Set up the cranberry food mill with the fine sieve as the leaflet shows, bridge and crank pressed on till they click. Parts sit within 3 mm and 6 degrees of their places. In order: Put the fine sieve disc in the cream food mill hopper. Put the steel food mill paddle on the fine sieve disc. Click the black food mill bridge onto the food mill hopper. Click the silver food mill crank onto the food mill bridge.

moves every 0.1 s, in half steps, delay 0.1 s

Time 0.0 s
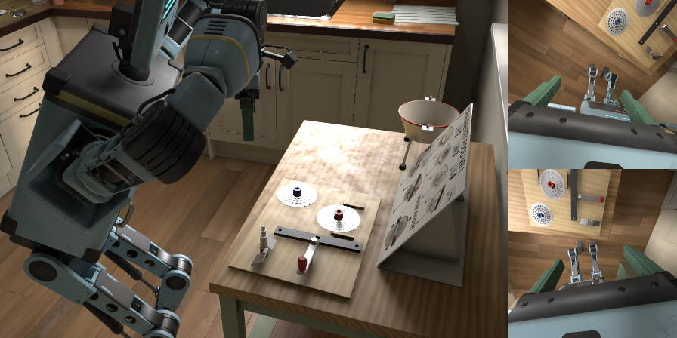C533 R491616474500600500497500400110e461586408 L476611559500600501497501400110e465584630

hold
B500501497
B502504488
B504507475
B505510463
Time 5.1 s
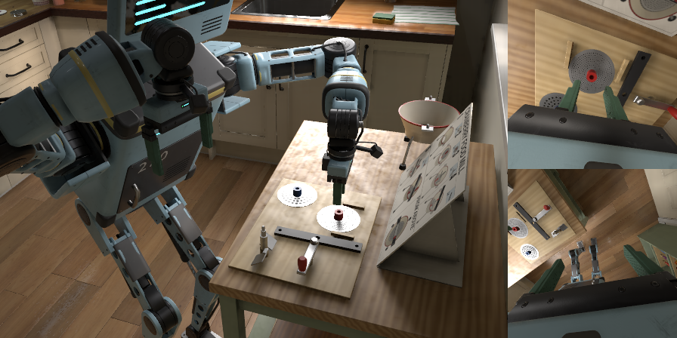C533 R461616444500600500433500426110e395586413 L546692508500600500467500406043e556625584

L504560501e501520490
L503562499
L500552500
L500536500500500500500
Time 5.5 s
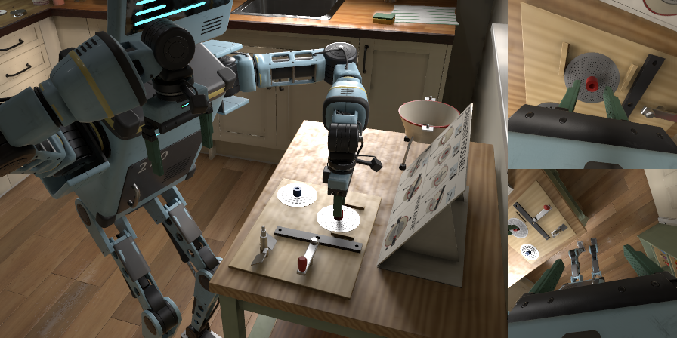C533 R461616444500600500433500426110e395586413 L547704508500600500466500406043e556630582

L500516500
hold
L500500500
L500500500500500500460
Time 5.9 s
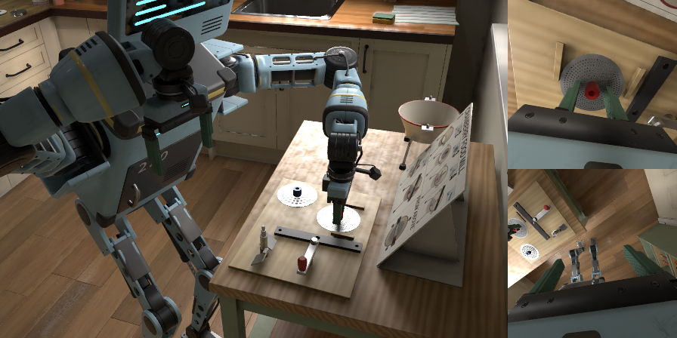C533 R461616444500600500433500426110e395586413 L547707508500600500466500406043e556631582

L500500500500500500460
L500500500500500500460
L500500500500500500472
hold
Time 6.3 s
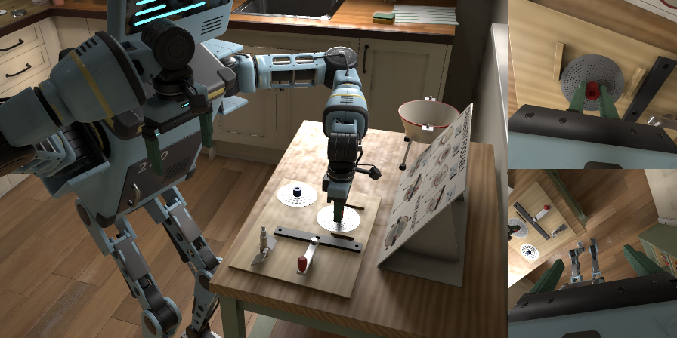C533 R461616444500600500433500426110e395586413 L547707508500600500466500406023e556631582

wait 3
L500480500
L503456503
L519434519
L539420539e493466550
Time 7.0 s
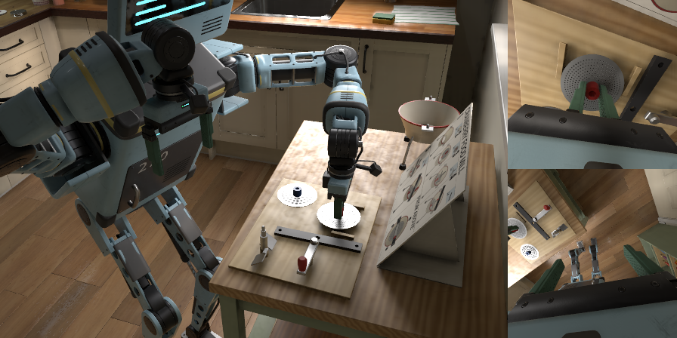C533 R461616444500600500433500426110e395586413 L547701509500600500466500406023e556628585

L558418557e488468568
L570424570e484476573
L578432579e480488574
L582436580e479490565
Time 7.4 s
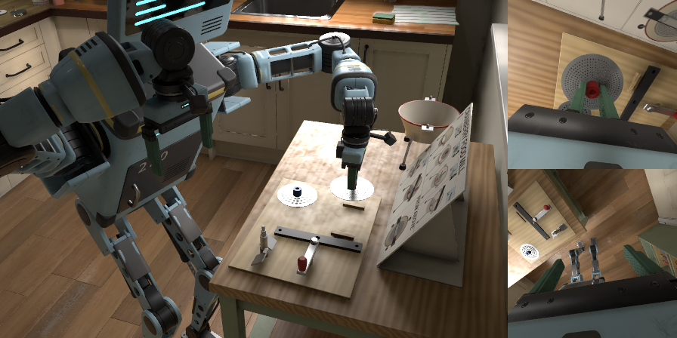C533 R461616444500600500433500426110e395586413 L561684522500600500466500406007e552622600

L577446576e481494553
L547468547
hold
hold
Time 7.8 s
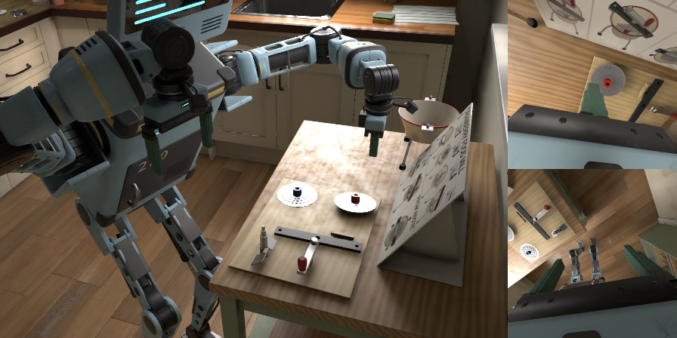C533 R461616444500600500433500426110e395586413 L573675534500600500466500406000e550622608

L500500500500500500540
L500500500500500500540
L500500500500500500540
L500500500
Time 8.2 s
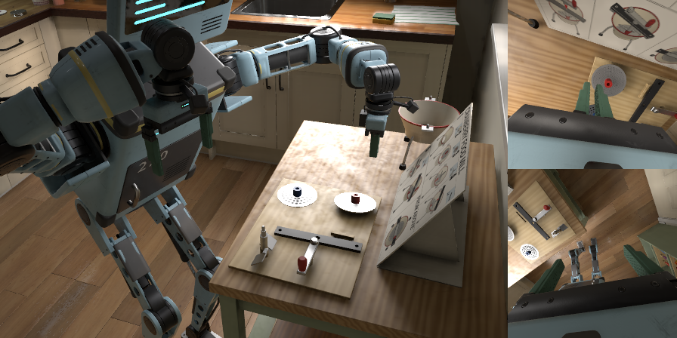C533 R461616444500600500433500426110e395586413 L573675534500600500466500406024e550622608

hold
hold
hold
hold
L490514492500500500489
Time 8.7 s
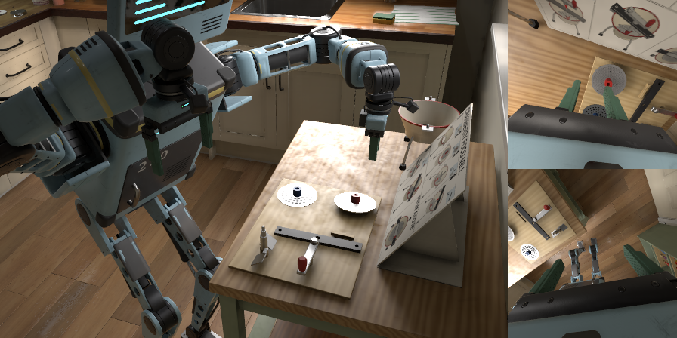C533 R461616444500600500433500426110e395586413 L573675534500600500466500406043e550622608

L481532482
L468552470
L460562462
L460562464
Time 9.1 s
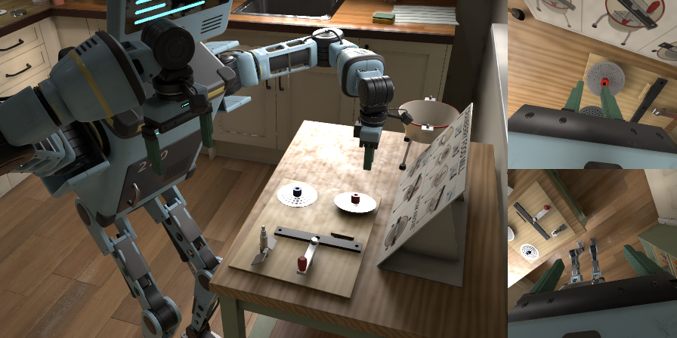C533 R461616444500600500433500426110e395586413 L567685529500600500466500406032e551624604

L466554471
L476538479
L484524486
L492512493
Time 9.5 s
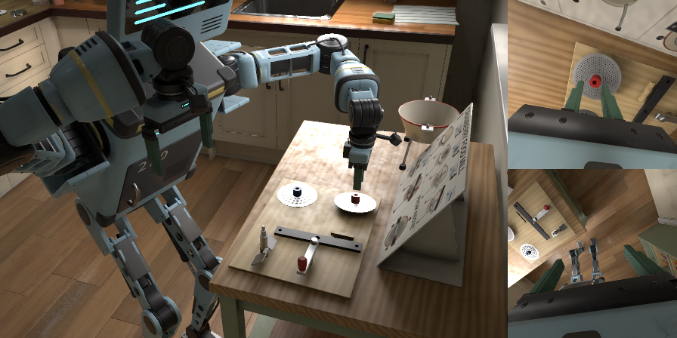C533 R461616444500600500433500426110e395586413 L561694524500600500466500406032e553627600

hold
hold
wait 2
L500504500495500502500e498496506
L500510500488498504500
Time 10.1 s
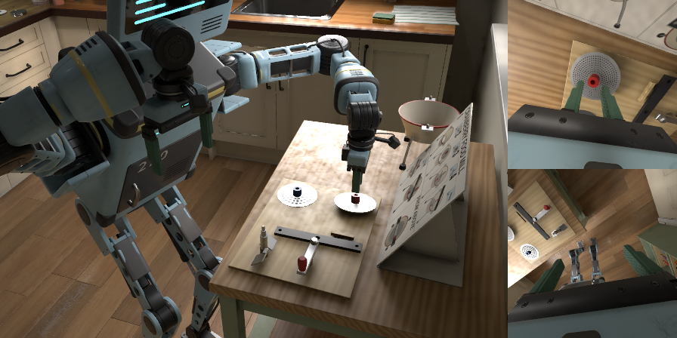C533 R461616444500600500433500426110e395586413 L561695524500600499466499406032e553627600

L500516500482498508500
L501522498480500510500
L499532496485500507500
L498540495
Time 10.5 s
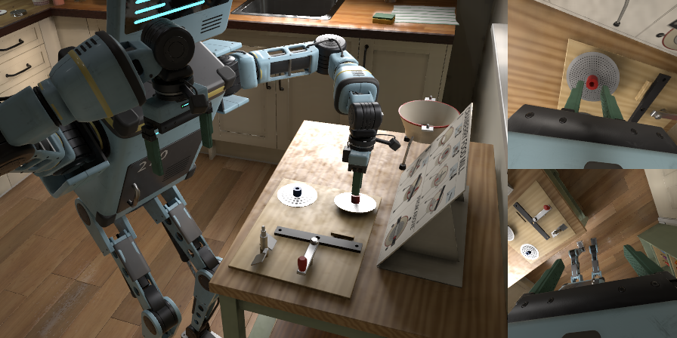C533 R461616444500600500433500426110e395586413 L561699523494599487468485407032e551630605

L497534497
L499524497
hold
L500504500
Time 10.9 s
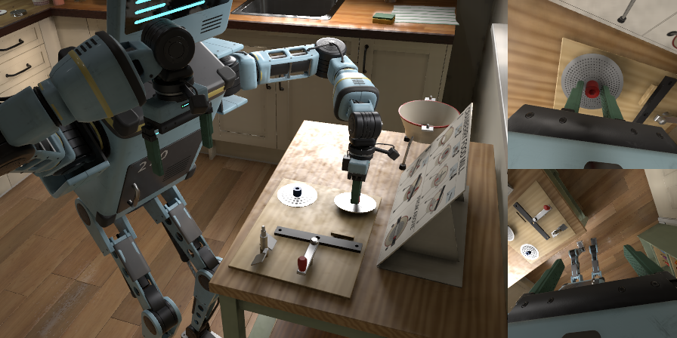C533 R461616444500600500433500426110e395586413 L560705522493599486468484407032e551631604

hold
L500500500500500500468
hold
hold
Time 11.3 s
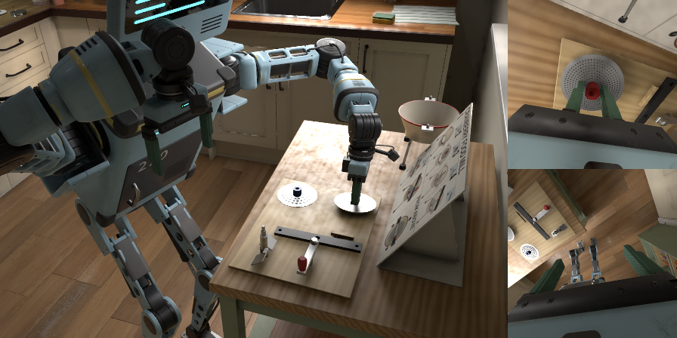C533 R461616444500600500433500426110e395586413 L560705522493599485468484407023e551631604

hold
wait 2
L500480500
L501458503
L515434516
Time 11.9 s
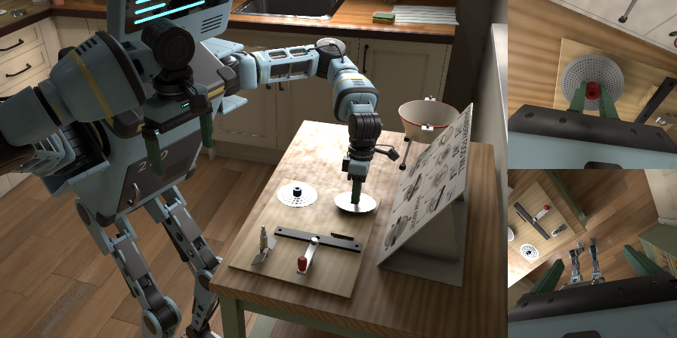C533 R461616444500600500433500426110e395586413 L560702522493599485468484407022e551630605

L533420533503500499500
L550416550505500498500e487474529
L563418561507500498500e487478531
L569424567e487484529
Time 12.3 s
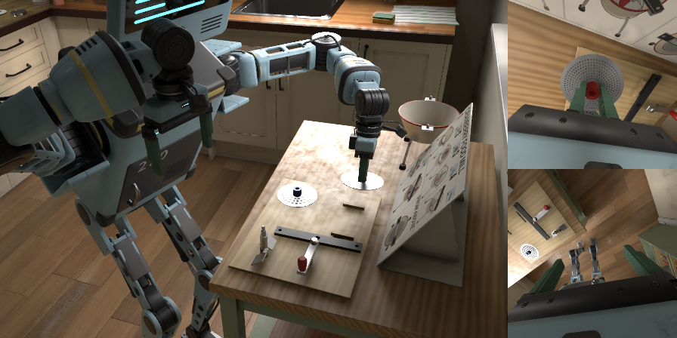C533 R461616444500600500433500426110e395586413 L569686531494599488467486406022e548626611

L574430573505500498500e485488524
L577434576506500496500e489486517
L580444580507500498500e494490511
L584454581507500498500e497490503
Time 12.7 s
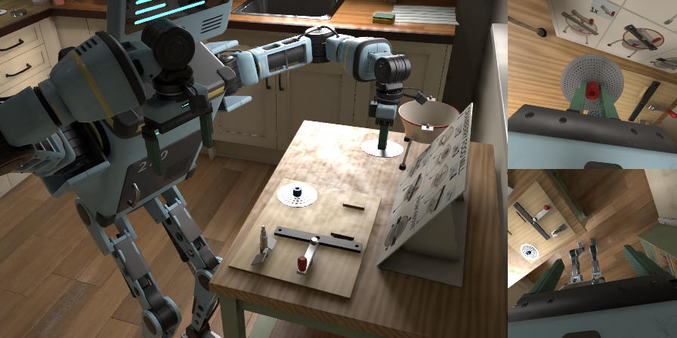C533 R461616444500600500433500426110e395586413 L583673544496599491467490406022e546624615

L587464584506500496500
L588474585506500496500
L590482586506500496500
L587494584508500496500
